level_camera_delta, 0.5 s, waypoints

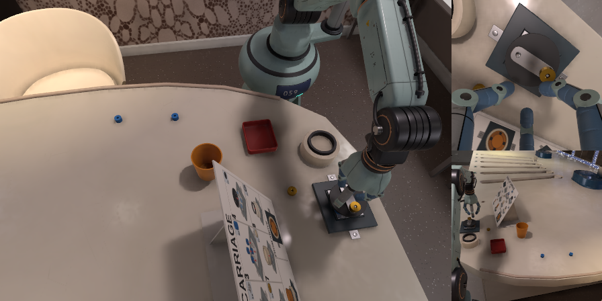R 291 618 275, 0 100 0, 23 0 -97, 36, tips 0 -26 147, 23 13 146, -23 13 146. Base. Camera 723, 0 84 54, 100 -1 0

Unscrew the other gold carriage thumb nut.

R530508486500539500501t500501500i500500500m500500500 B500500500
